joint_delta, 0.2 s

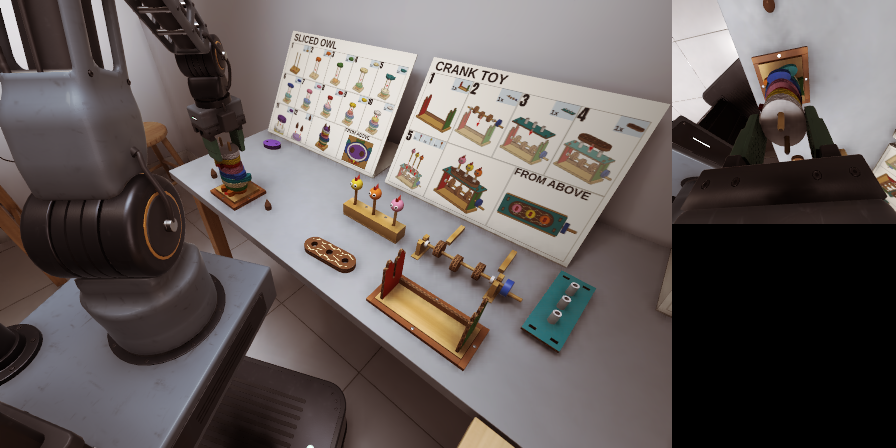R joints -17 16 119 0 44 -47, 426 112 876, 0 -1 -100, 90 -44 0, 49. Torso joints 426. Base. Camera -122 -317 1227, 71 23 -67, 29 -96 -2

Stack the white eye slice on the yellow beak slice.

R500505501500493499511 B500500500
